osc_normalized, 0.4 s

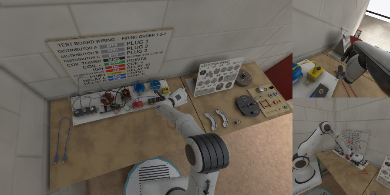R 737 -135 109, 42 -27 -86, 33 -85 42, 8, tips 24 46 154, 25 88 157, 9 62 105, -14 57 94, -31 55 85. Base. Camera 300 244 989, 42 -14 -89, -9 -99 11

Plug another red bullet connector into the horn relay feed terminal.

[-0.059, -0.212, -0.150, 0.359, -0.055, -0.599, 0.89, 0.000, 0.000, 0.000, 0.000, 0.000, 0.000, 0.000, 0.000, 0.000, 0.000, 0.000, 0.000, 0.000, 0.000, 0.000, 0.000, 0.000, 0.000]
